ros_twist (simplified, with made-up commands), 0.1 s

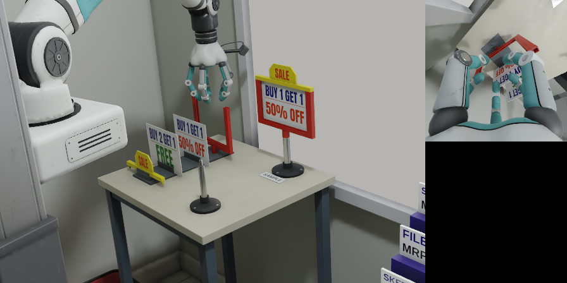R 732 186 177, 0 0 -100, -96 28 0, 51, tips 0 -34 147, 32 -11 147, 20 27 147, -20 27 147, -32 -10 146. Base. Camera -573 -978 707, 69 63 -36, 64 -76 -9

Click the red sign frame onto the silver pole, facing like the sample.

twist: {linear: {x: -0.005, y: 0.002, z: -0.099}, angular: {x: 0.00, y: 0.00, z: 0.00}}
gripper: {position: 0.051}
thumb: {thumb_x: 0.000, thumb_y: 0.000, thumb_z: 0.000}
index: {index_x: 0.000, index_y: 0.000, index_z: 0.000}
middle: {middle_x: 0.000, middle_y: 0.000, middle_z: 0.000}
ring: {ring_x: 0.000, ring_y: 0.000, ring_z: 0.000}
little: {little_x: 0.000, little_y: 0.000, little_z: 0.000}
cmd_vel: {linear: {x: 0.000, y: 0.000}, angular: {z: 0.00}}
